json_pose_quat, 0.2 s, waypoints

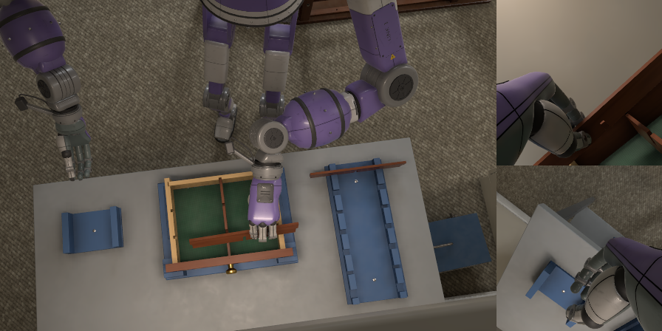R 468 -334 111, 94 27 -20, -17 -15 -97, 16, tips 15 31 125, 22 62 125, 4 62 125, -12 63 122. L 530 115 143, 47 7 -88, -87 -10 -48, 0, tips 16 -40 124, 21 -56 127, 4 -53 125, -13 -51 121. Base. Camera 622 112 1193, -22 -4 -98, -16 99 0
{"right": {"position": [0.468, -0.334, 0.111], "rotation": [0.484, -0.640, 0.438, -0.404], "gripper": 0.016, "thumb": [0.015, 0.031, 0.125], "index": [0.022, 0.062, 0.125], "middle": [0.004, 0.062, 0.125], "ring": [-0.012, 0.063, 0.122]}, "left": {"position": [0.530, 0.115, 0.143], "rotation": [0.190, -0.724, 0.644, -0.157], "gripper": 0.000, "thumb": [0.016, -0.040, 0.124], "index": [0.021, -0.056, 0.127], "middle": [0.004, -0.053, 0.125], "ring": [-0.013, -0.051, 0.121]}, "base": [0.000, 0.000, 0.000]}

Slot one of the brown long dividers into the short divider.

{"right": {"index": [0.022, 0.063, 0.125]}, "left": {"position": [0.527, 0.081, 0.139], "rotation": [0.157, -0.723, 0.660, -0.130], "thumb": [0.015, -0.061, 0.114], "index": [0.021, -0.046, 0.124], "middle": [0.005, -0.048, 0.122], "ring": [-0.012, -0.048, 0.120]}}
